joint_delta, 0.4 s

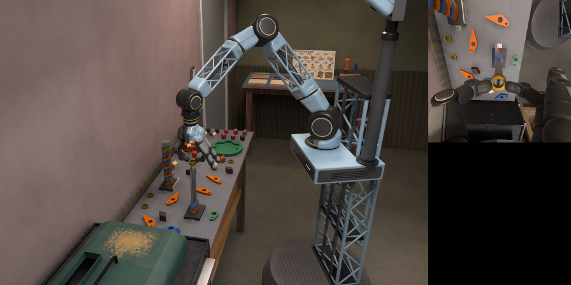R joints 31 34 53 106 -33 57 -124, 674 96 272, -1 0 -100, -94 33 0, 23, tips 0 -27 158, 30 106 171, 0 20 160, -30 101 174. Torso joints 556. Base. Camera 708 1483 1017, -8 -90 -43, -99 10 -2

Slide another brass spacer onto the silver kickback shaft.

R501507496510495479503485t500511495i500502499m500485492r500500500 B500500500
